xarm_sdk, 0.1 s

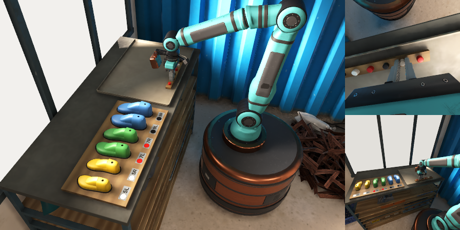R 506 55 29, 0 0 -100, -6 100 0, 14. Camera 61 1299 1025, 24 -68 -70, -94 -34 1
arm.set_servo_cartesian([506.1, 55.1, 29.4, 179.7, 0.0, -176.4])
arm.set_gripper_position(111)

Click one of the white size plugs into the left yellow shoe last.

arm.set_servo_cartesian([506.2, 55.7, 35.9, 179.7, 0.1, -176.4])
arm.set_gripper_position(0)
